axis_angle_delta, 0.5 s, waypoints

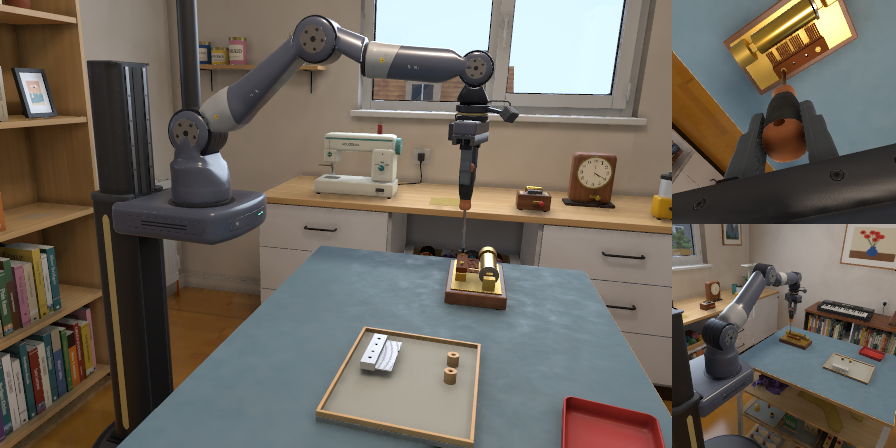R 696 44 242, 1 1 -100, -19 -98 -1, 31. Base. Camera 779 -1085 422, -31 92 -26, 95 32 2

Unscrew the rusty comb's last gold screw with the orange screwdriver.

position: 0.1 0.0 0.5; rotation: -0.01 0.37 0.93 0.4; gripper: 2.1
base: 0.0 0.0 0.0
